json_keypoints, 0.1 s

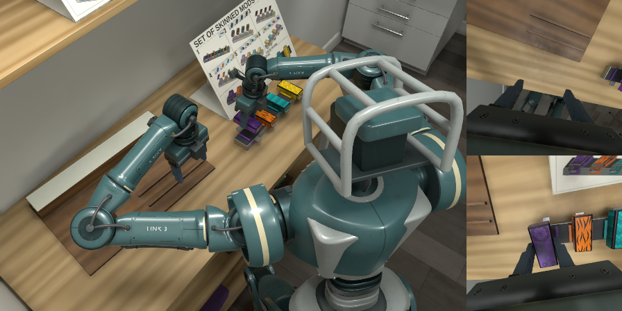R 488 80 900, 2 12 -99, 63 -77 -8, 37. L 290 300 1009, -1 0 -100, 57 -82 -1, 80. Base. Camera -337 350 1876, 58 -15 -80, -29 -96 -3
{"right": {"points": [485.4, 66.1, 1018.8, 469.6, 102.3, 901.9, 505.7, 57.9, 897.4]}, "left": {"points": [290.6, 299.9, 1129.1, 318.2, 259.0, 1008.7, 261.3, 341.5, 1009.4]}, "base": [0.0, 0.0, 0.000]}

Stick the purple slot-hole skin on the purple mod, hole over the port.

{"right": {"points": [487.4, 75.7, 1005.7, 474.9, 97.6, 886.0, 502.4, 58.9, 885.5]}, "left": {"points": [290.4, 299.9, 1129.0, 318.2, 259.1, 1008.7, 261.2, 341.5, 1009.3]}}
